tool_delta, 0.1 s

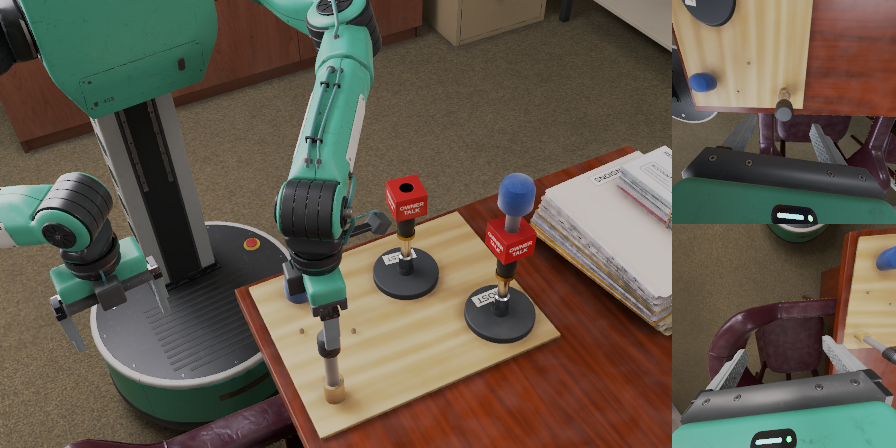R -343 789 634, 1 100 0, 86 0 50, 110. L -68 824 658, 0 100 1, 26 1 -97, 79. Camera 1036, -4 70 71, 100 6 0

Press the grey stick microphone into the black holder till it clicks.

R500501500 L501501514499500500500
